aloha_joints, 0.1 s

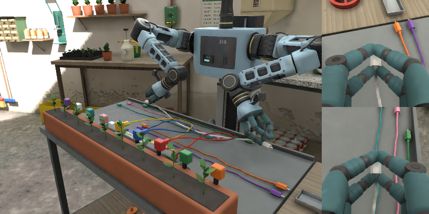R joints 109 14 -126 113 -88 105 86, 377 -196 97, 8 -76 -64, -99 -11 -1, 0, tips 19 -2 130, 19 7 132, -19 9 130, -19 -7 130. L joints 106 63 -128 131 -130 106 56, 394 384 92, 21 72 -66, 97 -25 4, 0, tips 19 2 130, 19 -6 132, -19 -7 131, -19 9 131. Torso joints 650. Base. Camera 1146 689 478, -65 -68 -34, -72 70 -3
[1.849, 1.107, -2.238, 2.286, -2.272, 1.858, 0.974, 0.00, 0.019, 0.002, 0.130, 0.019, -0.006, 0.132, -0.019, -0.007, 0.131, -0.019, 0.009, 0.131, 1.902, 0.251, -2.192, 1.981, -1.528, 1.830, 1.502, 0.00, 0.019, -0.002, 0.130, 0.019, 0.007, 0.132, -0.019, 0.009, 0.130, -0.019, -0.007, 0.130, 0.650, 0.000, 0.000, 0.000]

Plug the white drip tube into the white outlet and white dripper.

[1.910, 1.220, -2.258, 2.462, -2.330, 1.902, 0.919, 0.00, 0.019, -0.030, 0.102, 0.019, 0.041, 0.081, -0.019, 0.039, 0.083, -0.019, -0.038, 0.083, 1.978, 0.258, -2.178, 2.194, -1.495, 1.818, 1.578, 0.00, 0.019, 0.032, 0.101, 0.019, -0.041, 0.081, -0.019, -0.037, 0.086, -0.019, 0.038, 0.084, 0.651, 0.000, 0.000, 0.000]
